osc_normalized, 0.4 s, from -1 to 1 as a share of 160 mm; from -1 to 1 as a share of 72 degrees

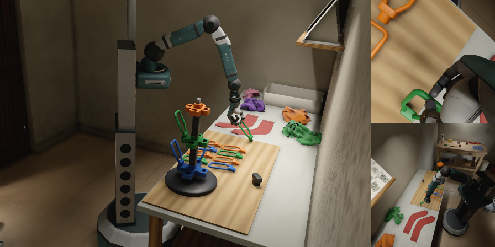R 559 -166 960, 58 -43 -69, -48 49 -72, 0, tips 18 34 107, 19 55 108, 7 44 65. Base. Camera -153 -1931 1727, 20 90 -39, 98 -18 7

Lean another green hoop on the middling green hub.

[0.030, -0.018, 0.027, -0.006, -0.013, -0.001, 1.00, -0.001, -0.007, 0.003, 0.000, 0.000, 0.000, 0.000, 0.003, 0.008, 0.000, 0.000, 0.000]
